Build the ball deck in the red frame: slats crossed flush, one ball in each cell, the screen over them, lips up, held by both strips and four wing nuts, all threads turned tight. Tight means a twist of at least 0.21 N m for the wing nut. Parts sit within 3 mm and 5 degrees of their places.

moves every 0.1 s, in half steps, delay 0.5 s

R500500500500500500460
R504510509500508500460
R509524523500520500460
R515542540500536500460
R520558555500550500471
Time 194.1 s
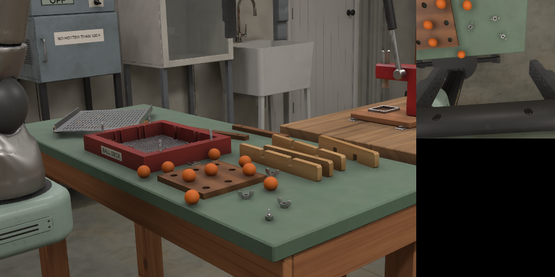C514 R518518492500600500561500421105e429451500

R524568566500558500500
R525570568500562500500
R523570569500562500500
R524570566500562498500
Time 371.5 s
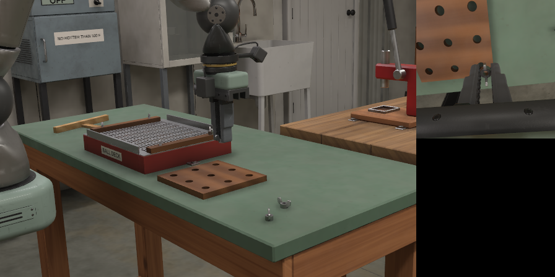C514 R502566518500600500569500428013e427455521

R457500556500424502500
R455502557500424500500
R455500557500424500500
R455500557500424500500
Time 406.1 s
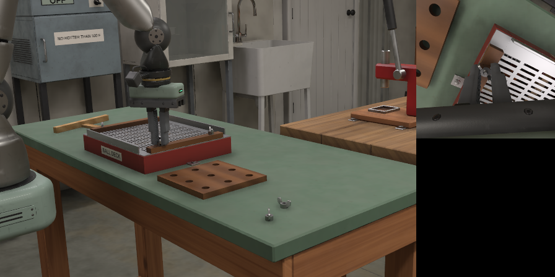C514 R470578558500600500406500535013e412452539

hold
R500478500500504500500
R505460493500502500494
R527464466500488500500
R555480439500474502500
R568494426500466502500
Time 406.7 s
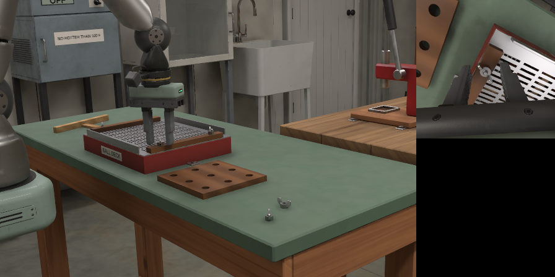C514 R470578558500600500407500536037e412452539

R567500422500464500500
R567500422500464500500
R569500422500464500500
R569500422500464498500
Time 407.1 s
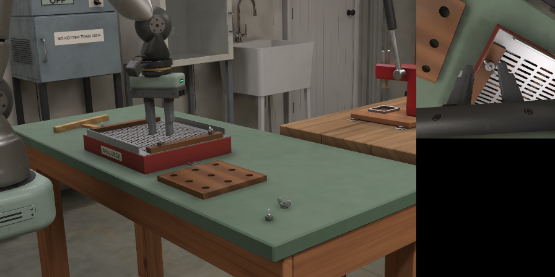C514 R476571551500600500404500528031e411451535

R567500420500464498500
R567500420500462500500
R569500422498462500500
R569500422500464498500
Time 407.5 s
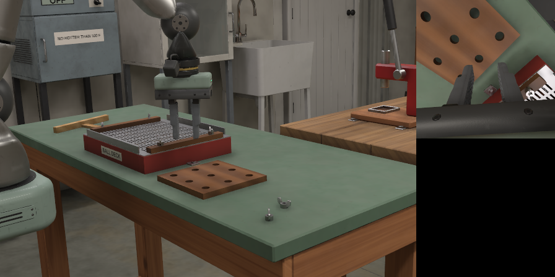C514 R490570536499600500400499505031e422454534

R567500422500464498500
R567502422500464500500
R568506424500464500500
R562522428500468500500
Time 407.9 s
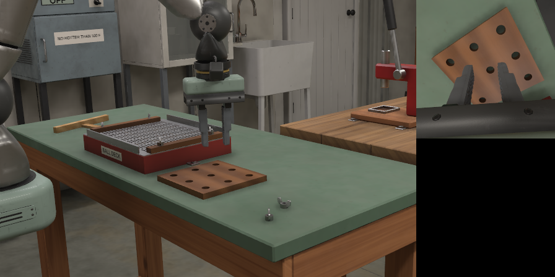C514 R505570518499600500403499477031e435459531

R554536437500472498500
R535544462500482498500
R513542485
R502526500
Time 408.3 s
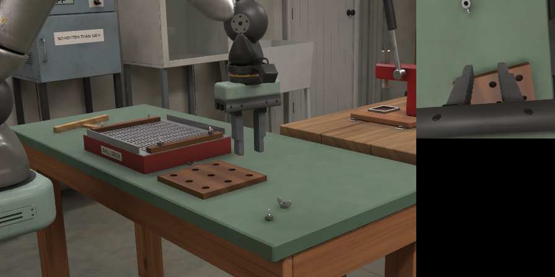C514 R520571501499600500413500451031e448466523

R500510500
hold
R500500500
R500502500
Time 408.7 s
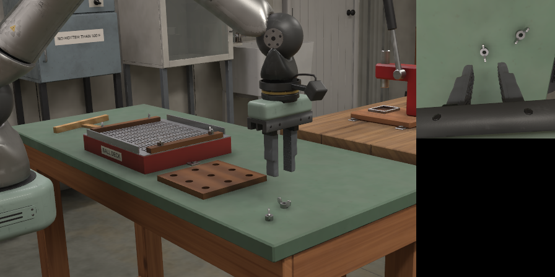C514 R529578490500600500423500437031e457474518

R500520500
R502540500
R502546500
R500540500
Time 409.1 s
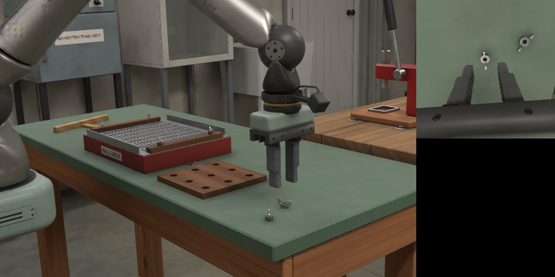C514 R529581490500600500422500437031e457475518

R500524502
R500510502
hold
R500502500
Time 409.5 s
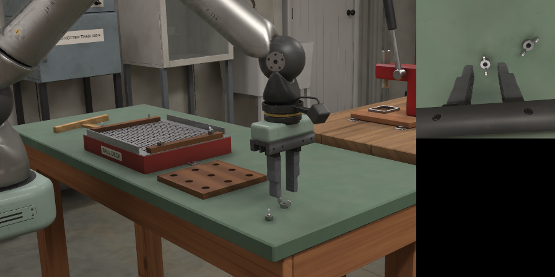C514 R530588490500600500422500437031e460478517

R500500500500500500470
R500500500
hold
hold
